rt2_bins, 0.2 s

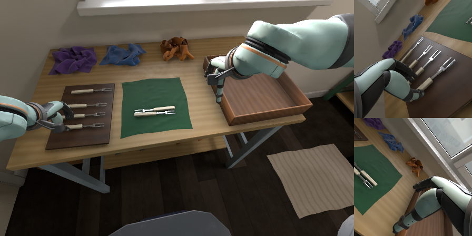R 488 -187 170, 0 0 -100, 100 0 0, 81, tips 13 -10 103, 18 89 104, 3 90 105. L 513 256 46, 0 0 -100, -100 5 0, 28, tips 12 -19 105, 18 -60 106, 4 -59 105. Base. Camera 201 -15 488, 52 -14 -84, -18 -98 5

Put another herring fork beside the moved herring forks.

0 128 128 128 128 128 128 0 128 128 128 128 128 128 128 128 128 128 128 126 128 128 128 166 128 128 128 128 128 128 128 128 128 128 128 128
